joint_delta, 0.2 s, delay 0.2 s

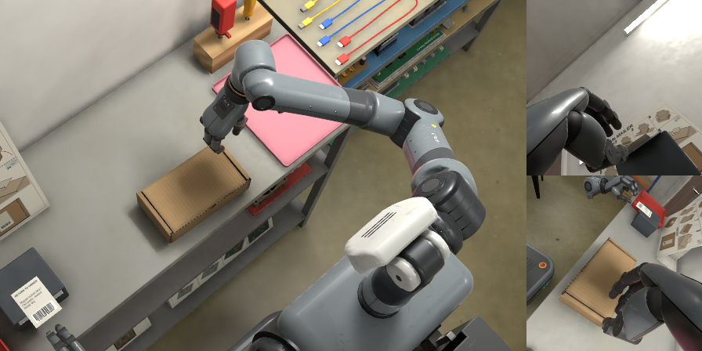R joints 33 43 -31 114 71 -92 -32, 503 -131 145, -2 -24 -97, 6 97 -24, 22, tips 17 32 123, 26 79 125, 6 62 124, -13 40 66. L joints 3 69 -71 77 -98 -103 171, 404 384 78, 100 0 -5, -5 1 -100, 23, tips 17 -27 124, 25 -67 124, 6 -67 125, -13 -40 67. Torso joints 734. Camera 49 386 1544, 22 -33 -92, -66 -74 11

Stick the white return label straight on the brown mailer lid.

R500500500500500500500492t500503499i499491499m500498499r500500500 L500500500500500500499501t500500500i500500500m500500500r500500500
